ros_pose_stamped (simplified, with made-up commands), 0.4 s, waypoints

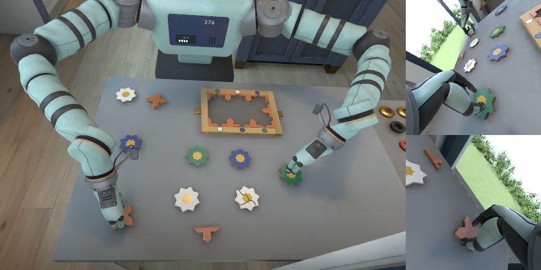R 680 -179 872, 0 0 -100, 97 25 0, 17, tips 13 19 104, 12 61 105, 5 36 57. L 549 277 900, -2 -1 -100, -61 79 0, 15, tips 13 -20 104, 13 -59 105, 5 -37 62. Base. Camera 843 -25 1482, -56 7 -83, 1 100 7
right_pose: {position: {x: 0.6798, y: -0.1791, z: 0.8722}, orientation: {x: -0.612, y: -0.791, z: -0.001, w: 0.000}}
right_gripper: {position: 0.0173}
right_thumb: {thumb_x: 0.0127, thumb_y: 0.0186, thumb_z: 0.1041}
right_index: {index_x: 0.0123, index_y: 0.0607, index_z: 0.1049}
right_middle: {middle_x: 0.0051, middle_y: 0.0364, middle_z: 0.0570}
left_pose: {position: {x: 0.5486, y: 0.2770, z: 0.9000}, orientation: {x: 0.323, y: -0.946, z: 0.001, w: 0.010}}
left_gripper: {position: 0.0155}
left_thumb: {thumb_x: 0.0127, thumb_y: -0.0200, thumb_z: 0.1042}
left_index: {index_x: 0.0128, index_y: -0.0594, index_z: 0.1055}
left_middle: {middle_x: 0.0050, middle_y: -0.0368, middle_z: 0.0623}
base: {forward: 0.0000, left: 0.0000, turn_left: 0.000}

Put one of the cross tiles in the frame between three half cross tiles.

right_pose: {position: {x: 0.6798, y: -0.1788, z: 0.8723}, orientation: {x: -0.609, y: -0.793, z: 0.002, w: -0.002}}
right_gripper: {position: 0.0030}
right_thumb: {thumb_x: 0.0127, thumb_y: 0.0244, thumb_z: 0.1031}
right_index: {index_x: 0.0133, index_y: 0.0547, index_z: 0.1039}
right_middle: {middle_x: 0.0051, middle_y: 0.0374, middle_z: 0.0555}
left_pose: {position: {x: 0.5569, y: 0.2790, z: 0.8935}, orientation: {x: 0.333, y: -0.943, z: 0.001, w: -0.001}}
left_gripper: {position: 0.0148}
left_thumb: {thumb_x: 0.0130, thumb_y: -0.0202, thumb_z: 0.1042}
left_index: {index_x: 0.0128, index_y: -0.0583, index_z: 0.1054}
left_middle: {middle_x: 0.0049, middle_y: -0.0369, middle_z: 0.0625}
base: {forward: -0.0004, left: -0.0002, turn_left: 0.000}
